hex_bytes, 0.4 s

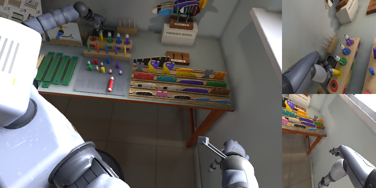R 324 655 180, 0 100 0, 69 0 72, 96, tips 15 -12 123, 21 106 124, 4 106 125, -13 107 122, -28 104 102. L -203 752 961, -5 100 7, -63 2 -77, 0, tips 15 -37 124, 16 -58 124, 7 -45 63, -10 -43 56, -22 -42 52. Base. Camera 1649, 5 83 55, 100 -6 0

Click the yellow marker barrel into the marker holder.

80080080080080080000080080080080080080080080080080080080080080080080780884C800800800FFC7FE7D87E67FF80F7F18008008008008008008098007F2800800800
